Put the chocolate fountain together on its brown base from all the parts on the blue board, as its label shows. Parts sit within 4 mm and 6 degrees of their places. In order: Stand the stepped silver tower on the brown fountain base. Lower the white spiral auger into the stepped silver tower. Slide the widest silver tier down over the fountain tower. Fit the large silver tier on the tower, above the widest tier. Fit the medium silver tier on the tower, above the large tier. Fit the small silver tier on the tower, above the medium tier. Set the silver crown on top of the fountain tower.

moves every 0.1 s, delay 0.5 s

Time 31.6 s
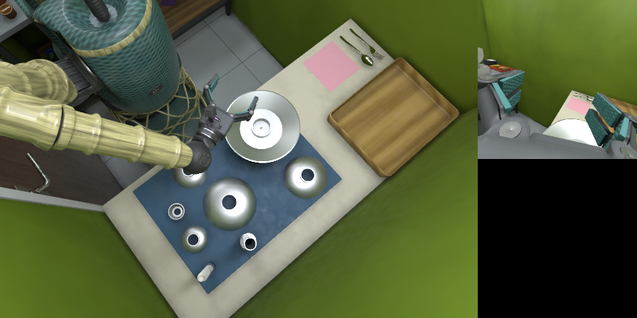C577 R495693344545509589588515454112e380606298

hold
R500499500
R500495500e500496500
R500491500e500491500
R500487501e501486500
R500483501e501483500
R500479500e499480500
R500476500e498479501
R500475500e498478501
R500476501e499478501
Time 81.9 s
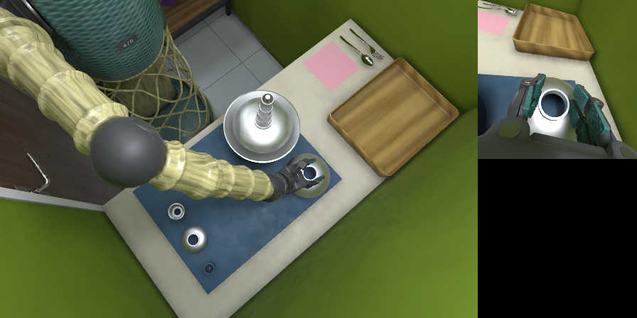C577 R561753298572561533543499410053e453617277

R500448498500503500500e486458508
R498444499500503500500e483455510
R495445501500502500500e481456511
R492446504500502500500e479456512
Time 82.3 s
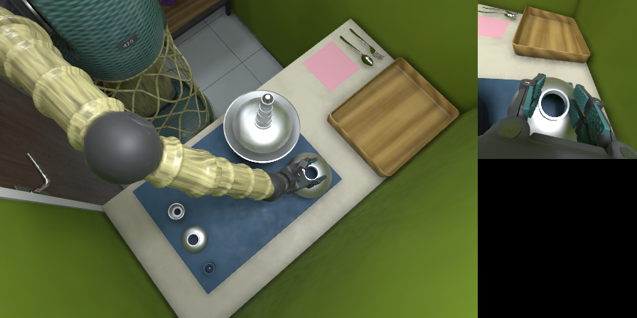C577 R561746297572561532541499409053e451611278

R489446508500502500500e477455513
R486447511500502500500e476456514
R484448513500502500500e473457515
R482451516501502500500e472460517
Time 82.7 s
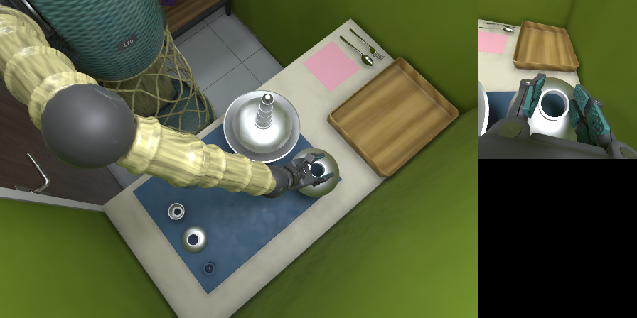C577 R561722296574561529537499407053e443589283

R480452518e470461518
R478453520500501500500
R476454522500501500500
R474458526
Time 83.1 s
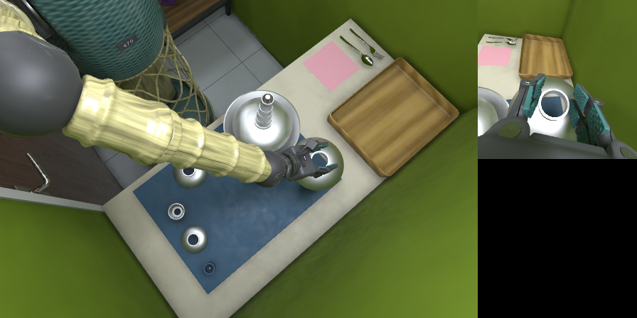C577 R556702298574561526534499406053e435574287

R471463528500500500500
R468470532e471468529
R466478536e475470534
R465489538500499500500e482475538
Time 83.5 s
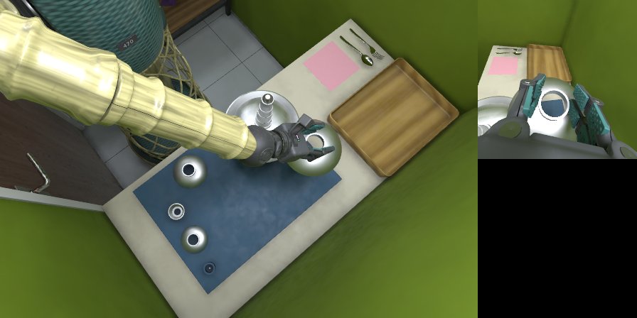C577 R548681305575561524531499405053e422556295

R467499536500498501500e490481538
R473507529e499487533
R480513522501498500500e507494526
R490522512e518502518
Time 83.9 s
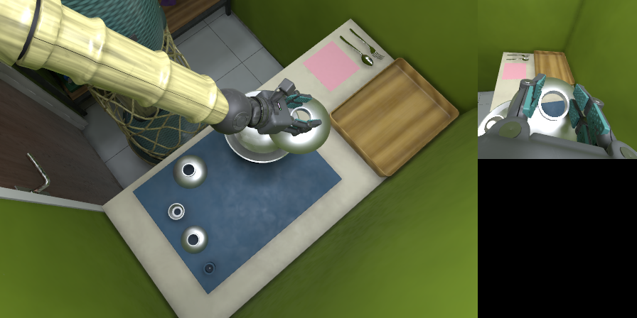C577 R535664317576561523530499405053e408542306

R497528504e527509512
R500532500e530513503
R501534500e527516490
R500534500e528518490
